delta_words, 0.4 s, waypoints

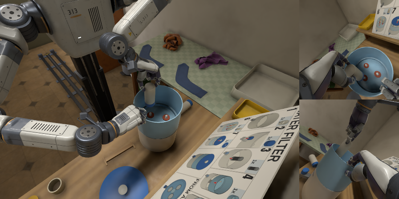R -49 514 350, 41 82 39, 60 -57 56, 1, tips 15 38 124, 24 53 125, 5 53 125, -10 43 56, -22 42 51. L -7 440 453, 4 100 -8, -90 0 -44, 26, tips 15 -18 124, 16 -73 125, 7 -45 64, -10 -43 57, -22 -41 52. Base. Camera 781, -2 75 66, 100 2 0

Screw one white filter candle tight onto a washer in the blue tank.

R right 0 tipaway 0 close 1t501518493i497491496m500491495r500499500l501500500 L down 50 tipaway 0 close 15t501484497i501516497m500500500r500500499l500500499 B500500500
